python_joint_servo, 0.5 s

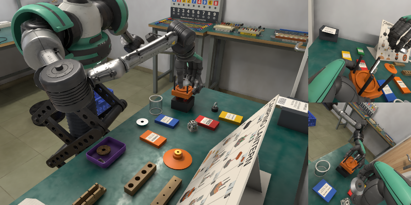R joints 86 45 -71 104 102 -70 -30, 465 -47 189, 0 0 -100, 7 100 0, 40, tips 15 19 124, 22 74 125, 4 73 125, -12 68 122, -28 70 109. L joints 8 44 -13 117 84 -48 24, 444 98 84, -17 -82 -55, -98 20 -1, 70, tips 15 -5 125, 23 -91 126, 6 -91 125, -10 -43 56, -22 -42 51. Torso joints 236. Base. Camera 616 -802 561, -28 81 -52, 95 32 -1
right.servo_j([1.495, 0.780, -1.235, 1.810, 1.784, -1.216, -0.525])
right.gripper.move(0.040)
right.move_thumb(0.015, 0.019, 0.124)
right.move_index(0.022, 0.074, 0.125)
right.move_middle(0.004, 0.073, 0.125)
right.move_ring(-0.012, 0.068, 0.122)
right.move_little(-0.028, 0.070, 0.109)
left.servo_j([0.138, 0.775, -0.232, 2.034, 1.462, -0.830, 0.411])
left.gripper.move(0.070)
left.move_thumb(0.015, -0.005, 0.125)
left.move_index(0.023, -0.091, 0.126)
left.move_middle(0.006, -0.091, 0.125)
left.move_ring(-0.010, -0.043, 0.056)
left.move_little(-0.022, -0.042, 0.051)
torso.move(0.236)
base.move(0.000, 0.000, 0.000)

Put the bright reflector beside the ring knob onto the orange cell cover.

right.servo_j([1.570, 0.460, -1.270, 1.673, 1.767, -1.237, -0.491])
right.gripper.move(0.025)
right.move_thumb(0.016, 0.030, 0.122)
right.move_index(0.021, 0.068, 0.124)
right.move_middle(0.004, 0.069, 0.124)
left.servo_j([0.137, 0.774, -0.233, 2.033, 1.462, -0.829, 0.410])
left.gripper.move(0.056)
left.move_thumb(0.016, -0.030, 0.123)
left.move_index(0.022, -0.078, 0.127)
left.move_middle(0.006, -0.078, 0.123)
left.move_little(-0.021, -0.041, 0.052)
